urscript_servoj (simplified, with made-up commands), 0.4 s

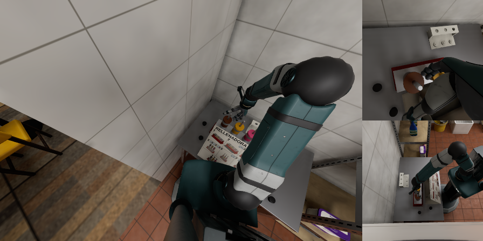R joints 8 29 115 37 70, 499 -22 260, -14 59 -80, 17 -78 -60, 91, tips 15 -6 124, 24 100 125, 6 99 126. Torso joints 755. Base. Camera 5 189 931, 49 12 -86, 24 -97 0
servoj([0.1351, 0.5040, 2.0031, 0.6411, 1.2146])
rq_move(14)
set_thumb([0.015, -0.006, 0.124])
set_index([0.024, 0.100, 0.125])
set_middle([0.006, 0.099, 0.126])
set_torso([0.755])
set_base([0.000, 0.000, 0.0000])

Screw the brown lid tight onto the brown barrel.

servoj([0.1118, 0.5744, 1.8771, 0.6933, 0.3221])
rq_move(15)
set_index([0.024, 0.099, 0.125])
set_base([0.000, 0.000, 0.0002])
